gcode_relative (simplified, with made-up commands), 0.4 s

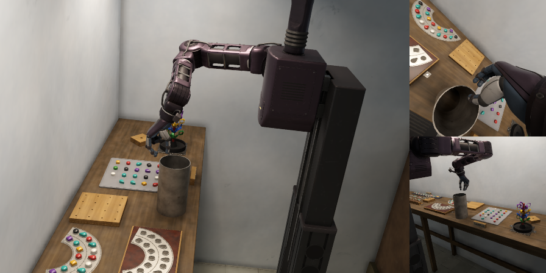R 422 5 1070, -29 -1 -96, 96 2 -29, 26, tips 13 20 104, 20 59 105, 5 59 105, -8 34 56, -18 33 50. Base. Camera 267 1353 1740, 1 -91 -41, -99 -6 10

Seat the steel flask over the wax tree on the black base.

G91 G1 X2.2 Y-2.7 Z-35.5 A0.0 B0.0 C0.0 S26.2
